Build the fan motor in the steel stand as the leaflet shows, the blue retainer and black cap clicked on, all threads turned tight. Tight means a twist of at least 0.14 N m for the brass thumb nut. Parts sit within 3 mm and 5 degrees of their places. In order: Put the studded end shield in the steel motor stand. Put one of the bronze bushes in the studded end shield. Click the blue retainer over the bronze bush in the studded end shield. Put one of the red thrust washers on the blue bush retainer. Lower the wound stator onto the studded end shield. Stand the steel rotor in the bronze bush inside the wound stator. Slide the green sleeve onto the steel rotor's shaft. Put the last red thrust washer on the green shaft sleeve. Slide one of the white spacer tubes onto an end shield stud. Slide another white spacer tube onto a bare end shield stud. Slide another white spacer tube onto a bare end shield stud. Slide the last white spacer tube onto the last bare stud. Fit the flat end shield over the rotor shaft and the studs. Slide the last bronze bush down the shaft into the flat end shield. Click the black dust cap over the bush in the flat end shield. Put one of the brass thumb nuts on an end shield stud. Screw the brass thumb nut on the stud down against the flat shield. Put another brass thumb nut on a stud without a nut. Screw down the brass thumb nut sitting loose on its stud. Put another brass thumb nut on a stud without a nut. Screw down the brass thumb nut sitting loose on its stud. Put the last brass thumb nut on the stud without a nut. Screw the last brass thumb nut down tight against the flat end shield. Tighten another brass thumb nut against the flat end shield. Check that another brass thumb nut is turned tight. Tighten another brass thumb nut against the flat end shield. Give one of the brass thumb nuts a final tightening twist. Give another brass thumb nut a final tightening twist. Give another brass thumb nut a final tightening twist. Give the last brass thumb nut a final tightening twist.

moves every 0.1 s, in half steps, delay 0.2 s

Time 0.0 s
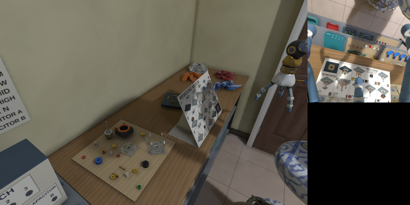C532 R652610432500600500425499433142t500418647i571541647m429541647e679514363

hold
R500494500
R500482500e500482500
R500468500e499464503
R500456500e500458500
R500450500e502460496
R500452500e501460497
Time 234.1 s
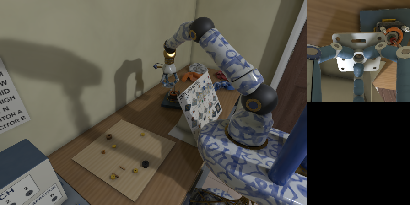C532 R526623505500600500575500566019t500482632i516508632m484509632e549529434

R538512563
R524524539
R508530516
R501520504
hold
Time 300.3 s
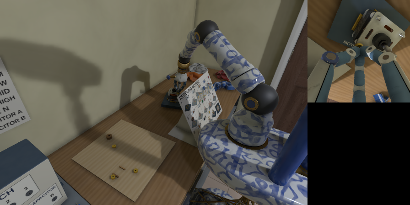C532 R544640515493599512537491593000t500495646i506505648m494505647e556532441

R499514498492616515500
R499514498492616515500
R499514498492614515500
R499514498490614514500
R499514498490616514500i490494495e467530492
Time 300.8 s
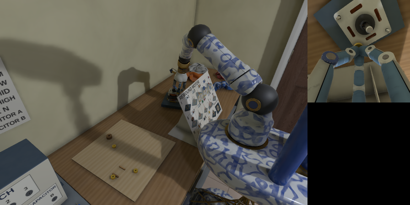C532 R544640515493599513599505512000t500494647i506504647m494504646e548535438

R497514497492616515500
R496514499493608513500t500508496
R498514500496568509500
hold
hold
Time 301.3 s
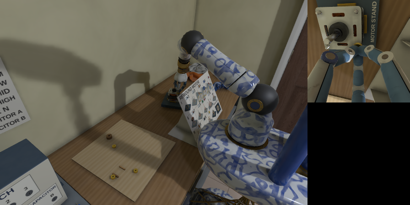C532 R544640515494599512561514422000t500492647i505502647m494503646e541541435

R496514501498502500500
hold
Rt500505498i494498498m505498498
hold
R498504500t500505497m504498497
R498496500500494500500i495499498m504498498
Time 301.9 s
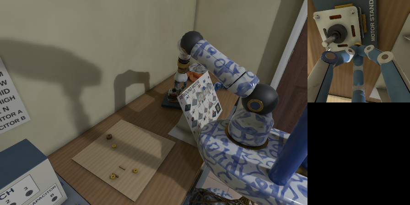C532 R544640515494599512558513419000t500492648i505502647m494502646e541541435

R498494500503454495500t500505497i494499497
R500496500507410489500
R500496502507392487500
R500498502507390487500t500504498
R500498500507388487500
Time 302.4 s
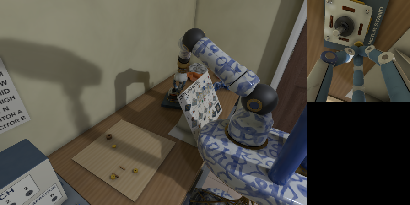C532 R544639514494599512588511455000t500492647i505504647m493503647e543538435

R500500500507388487500e521488507
R500498502508388485500i495498497
R500500500506390485500
R500500500505388487500
R500500502507388487500
